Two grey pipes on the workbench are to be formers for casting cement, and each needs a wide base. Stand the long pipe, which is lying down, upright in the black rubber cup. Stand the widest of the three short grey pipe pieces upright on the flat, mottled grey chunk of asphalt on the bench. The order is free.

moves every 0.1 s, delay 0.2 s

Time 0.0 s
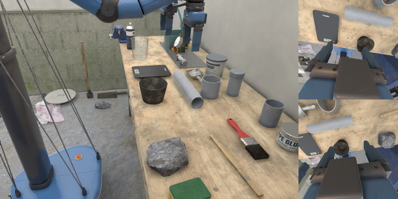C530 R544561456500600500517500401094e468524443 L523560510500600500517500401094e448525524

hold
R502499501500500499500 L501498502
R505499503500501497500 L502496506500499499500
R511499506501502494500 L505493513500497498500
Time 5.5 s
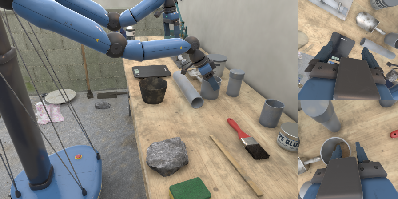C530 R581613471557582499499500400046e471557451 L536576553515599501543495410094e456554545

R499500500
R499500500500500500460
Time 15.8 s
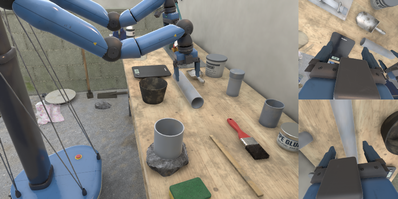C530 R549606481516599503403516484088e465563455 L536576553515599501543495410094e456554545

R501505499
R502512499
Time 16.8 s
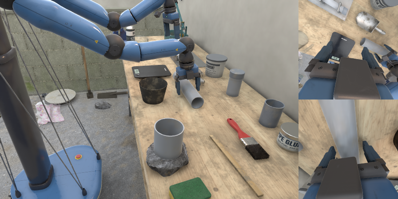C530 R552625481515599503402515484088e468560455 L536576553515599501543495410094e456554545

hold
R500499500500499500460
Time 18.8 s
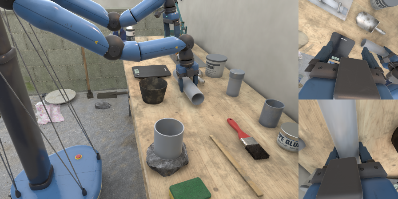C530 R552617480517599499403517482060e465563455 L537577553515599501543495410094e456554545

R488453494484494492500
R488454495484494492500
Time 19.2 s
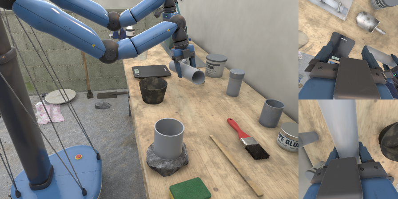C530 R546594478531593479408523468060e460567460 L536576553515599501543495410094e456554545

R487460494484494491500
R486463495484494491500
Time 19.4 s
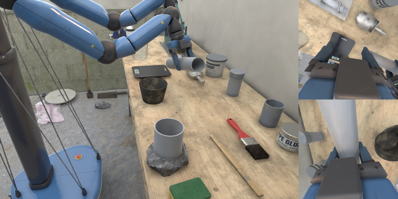C530 R544587477537589472411525462060e457569462 L536576553515599501543495410094e456554545

R486468495484494491500
R485472495484494491500
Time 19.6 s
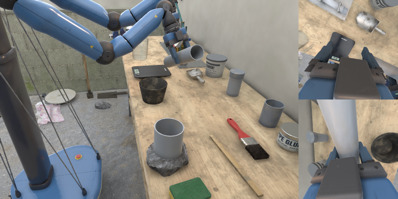C530 R542578476544582464415526455060e454571464 L536576553515599501543495410094e456554545

R484476495484494491500
R483479495484495491500
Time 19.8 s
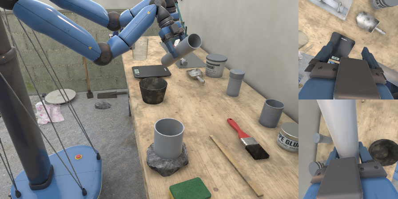C530 R539572475551574457419526448060e450573466 L536576553515599501543495410094e456554545

R483482495484495491500
R482485495484494491500
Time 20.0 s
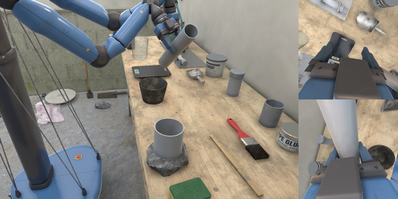C530 R535567474558565451423525441060e446577466 L536576553515599501543495410094e456554545

R481488495484494491500
R481490495484494491500
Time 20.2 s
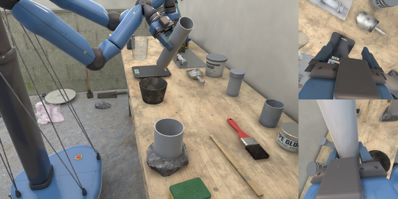C530 R531563473565554446427522435060e441581466 L536576553515599501543495410094e456554545

R481492496485494491500
R480494496485494491500
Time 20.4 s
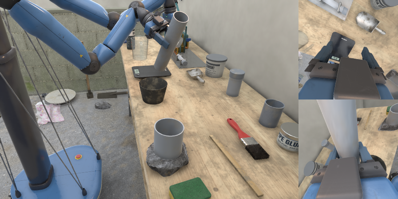C530 R527561472571543443432519429060e435585464 L536576553515599501543495410094e456554545

R480495496484495491500
R480497497484495491500
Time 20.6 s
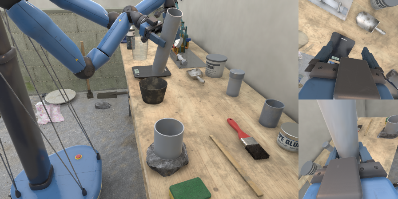C530 R523559471576531443437515424060e428589461 L536576553515599501543495410094e456554545

R480498497486494492500
R482499498488495493500
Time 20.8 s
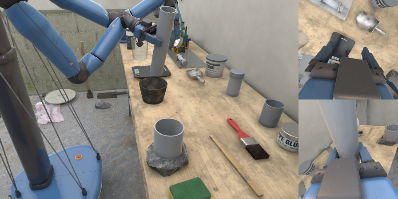C530 R518558470580518443441509420060e422593457 L536576553515599501543495410094e456554545

R487500498491497495500
R492500499494498497500
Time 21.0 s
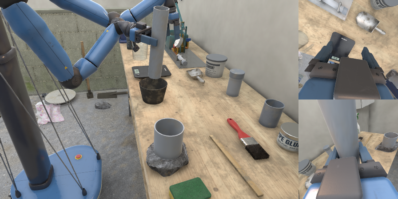C530 R514558469583508445445504417060e416596452 L536576553515599501543495410094e456554545

R497500499497499498500
hold
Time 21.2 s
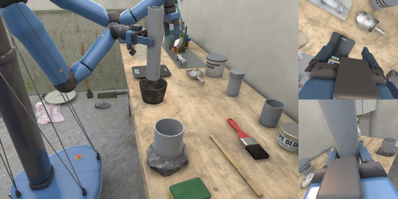C530 R511558469585501447447500415060e413597450 L536576553515599501543495410094e456554545

hold
R499499500
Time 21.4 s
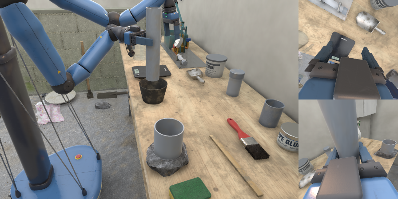C530 R511558469585500447447499415060e413597450 L536576553515599501543495410094e456554545

hold
hold
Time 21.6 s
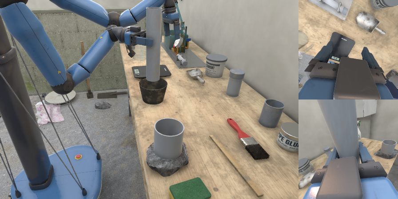C530 R511558469585500447447500415060e413597450 L536576553515599501543495410094e456554545

hold
R499499499
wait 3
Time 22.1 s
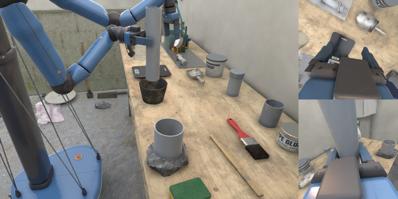C530 R511558469585500447447500415060e413597450 L536576553515599501543495410094e456554545

R500505500
R501513500
R502525499
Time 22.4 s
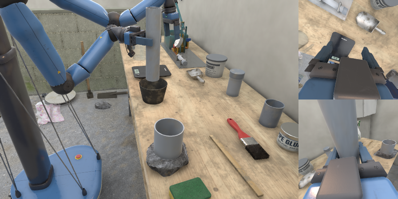C530 R511559469585500447447500415060e413597449 L536576553515599501543495410094e456554545

R502534498
R501539498
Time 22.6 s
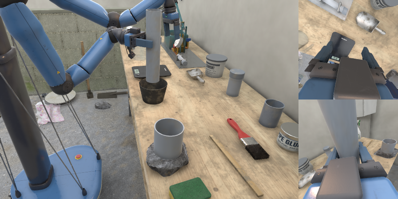C530 R512565469585500447447500415060e411598448 L536576553515599501543495410094e456554545

R500537500
R499528500
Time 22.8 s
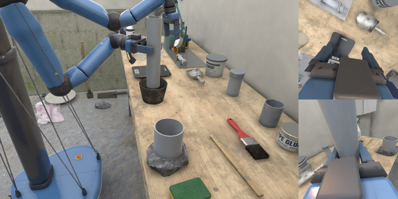C530 R512573468585500447447500415060e409599445 L536576553515599501543495410094e456554545

R499517501
R499508500
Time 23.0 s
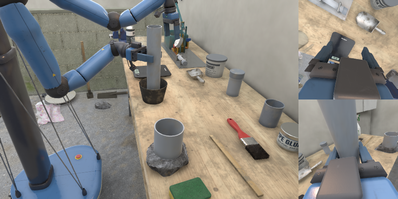C530 R512580468585500447447500415060e408599444 L536576553515599501543495410094e456554545

R499502500
hold
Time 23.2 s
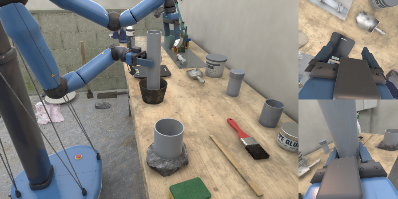C530 R512582468585500447447500415060e407599444 L536576553515599501543495410094e456554545

R500499500
hold
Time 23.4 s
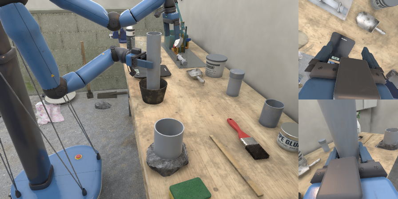C530 R512582468585500447447500415060e407599444 L536576553515599501543495410094e456554545

hold
R500500500
R500502500
R499503500
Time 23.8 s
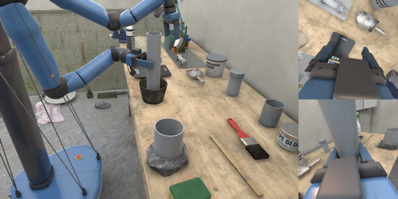C530 R512583468585500447447500415060e407599444 L536576553515599501543495410094e456554545

R499504500
R499504500
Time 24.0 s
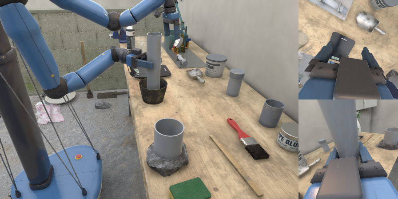C530 R512583468585500447447500415060e407599443 L536576553515599501543495410094e456554545

R500504500
R500499500
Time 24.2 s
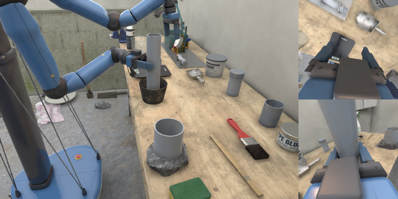C530 R512584468585500447447500415060e407599443 L536576553515599501543495410094e456554545

hold
hold
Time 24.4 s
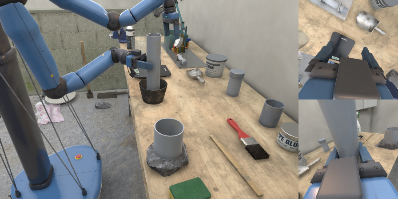C530 R512584468585500447447500415060e407599443 L536576553515599501543495410094e456554545

hold
hold
